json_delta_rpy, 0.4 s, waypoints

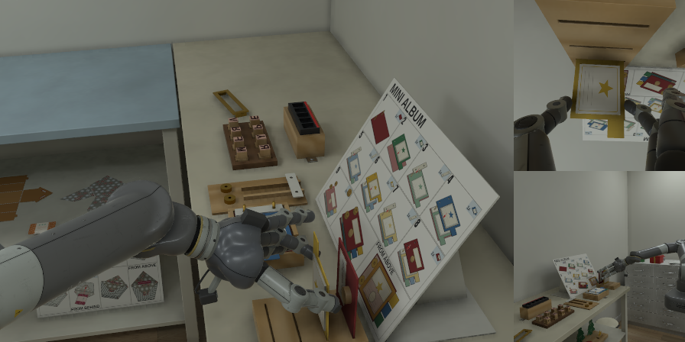R 682 7 120, 86 14 -49, -16 99 1, 90, tips 0 -60 176, 30 112 168, 0 54 178, -30 111 167. Base. Camera 612 -726 746, -1 86 -52, 100 0 -3

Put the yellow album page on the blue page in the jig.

{"arm": {"position": {"x": 0.0, "y": 0.4, "z": 22.2}, "grip": 0.50, "thumb": {"thumb_x": 0.0, "thumb_y": 4.9, "thumb_z": 0.1}, "index": {"index_x": 0.0, "index_y": -9.1, "index_z": 4.9}, "middle": {"middle_x": 0.0, "middle_y": -6.8, "middle_z": -0.1}, "ring": {"ring_x": 0.0, "ring_y": -10.3, "ring_z": 5.5}}, "base": {"forward": 0.2, "left": 0.0, "turn_left": 0.0}}
